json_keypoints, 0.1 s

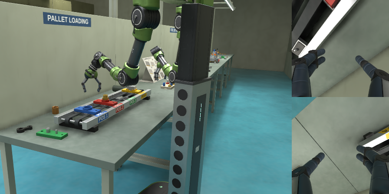R 401 -435 167, 0 0 -100, 21 98 0, 80, tips 0 -49 145, 12 48 147, -12 48 147. L 593 160 125, -1 -2 -100, 60 80 -3, 76, tips 0 47 145, 12 -46 146, -12 -46 147. Base. Camera -764 1326 525, 58 -78 -24, -80 -61 3
{"right": {"points": [400.6, -434.9, 287.2, 390.5, -484.0, 167.4, 411.4, -386.5, 167.1], "thumb": [0.0, -48.8, 145.2], "index": [11.5, 48.0, 146.7], "middle": [-11.5, 48.0, 146.7]}, "left": {"points": [594.3, 162.5, 244.8, 621.4, 198.2, 123.6, 563.9, 121.6, 126.1], "thumb": [0.0, 47.1, 144.9], "index": [11.5, -45.8, 146.4], "middle": [-11.5, -45.8, 146.5]}, "base": [0.0, 0.0, 0.000]}

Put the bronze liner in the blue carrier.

{"right": {"points": [400.6, -434.8, 287.2, 390.4, -484.4, 167.5, 411.4, -386.4, 167.0], "thumb": [0.0, -49.6, 145.2], "index": [11.5, 48.3, 146.7], "middle": [-11.5, 48.3, 146.7]}, "left": {"points": [610.0, 238.8, 233.7, 631.7, 280.5, 113.2, 586.0, 195.7, 114.1], "thumb": [0.0, 47.9, 144.9], "index": [11.5, -45.9, 146.3], "middle": [-11.5, -45.9, 146.4]}, "base": [0.1, 0.1, 0.000]}
